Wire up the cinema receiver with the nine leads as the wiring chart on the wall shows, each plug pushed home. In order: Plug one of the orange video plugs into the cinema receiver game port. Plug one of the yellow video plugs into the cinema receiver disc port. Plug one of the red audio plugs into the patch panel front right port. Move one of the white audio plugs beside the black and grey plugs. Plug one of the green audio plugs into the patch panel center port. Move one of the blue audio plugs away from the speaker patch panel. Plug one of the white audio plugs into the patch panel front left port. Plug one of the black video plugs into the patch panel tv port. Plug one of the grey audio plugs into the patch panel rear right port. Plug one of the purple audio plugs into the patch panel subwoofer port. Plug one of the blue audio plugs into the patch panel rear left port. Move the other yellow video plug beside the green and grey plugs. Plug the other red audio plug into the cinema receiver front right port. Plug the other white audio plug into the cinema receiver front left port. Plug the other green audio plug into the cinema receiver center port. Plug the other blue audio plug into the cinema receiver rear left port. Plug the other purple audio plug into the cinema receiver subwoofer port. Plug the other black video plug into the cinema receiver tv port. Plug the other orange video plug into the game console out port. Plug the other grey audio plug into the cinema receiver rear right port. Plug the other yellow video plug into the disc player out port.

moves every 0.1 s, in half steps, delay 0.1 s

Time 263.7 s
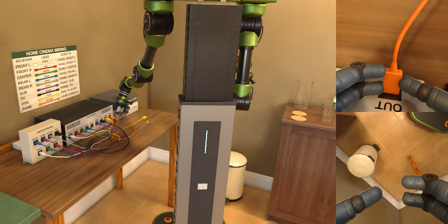C519 R623621690490599511415497448022t500480629i512520631m488519630e597604600 L425674721498599510454508411014t500516626i512485630m488484629e466586658

L496498503
hold
L495498502
hold
hold
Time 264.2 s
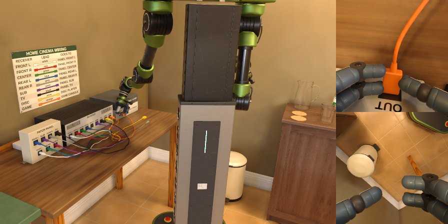C519 R622621691490599511415497448022t500480629i512520631m488519630e597604600 L425674721498599510455508411014t500516626i512485630m488484629e467587657

hold
L498500499500500500500
hold
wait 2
L499500497500500500500
hold
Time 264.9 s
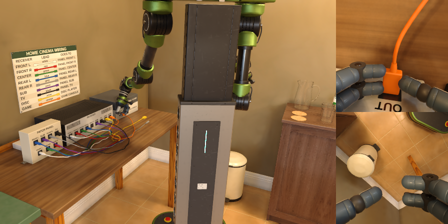C519 R622620691490599511415497448022t500480629i512520631m488519630e597604600 L425674721498599511454508412014t500516626i512485630m488484629e467587656

hold
hold
L501498498500500500500
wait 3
Lt500487492i500512494m500512494
Lt500495497i500505498m500505498
Lt500501500i500499500m500499500
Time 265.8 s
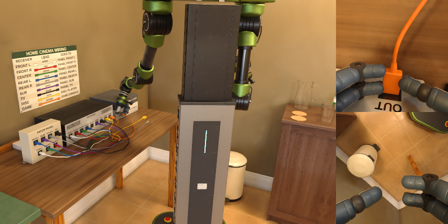C519 R622620691490599511415497448022t500480629i512520631m488519630e597604600 L425674721497599511453508412015t500516626i512484630m488484629e468587656

Lt500502500i500498500m500498500
Lt500502500i500498500m500498500
Lm500498500
hold
L501486498499496497500
L504468497
L512446495501506498500m500499500
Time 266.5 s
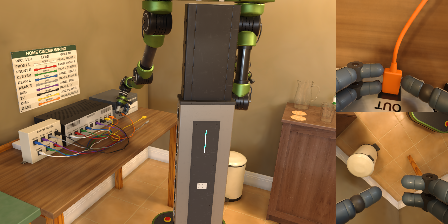C519 R622620691490599511415497448022t500480629i512520631m488519630e597604600 L426673721498599510454508411020t500519627i512482630m488481630e467587656

L521430488500520500500t500499500
L537428480502540501500
L554432473502556501500t500501501i500498500m500499500
L567450468502568501500t500502502i500497500m500499501
L577468467502574501500t500503502m500499501
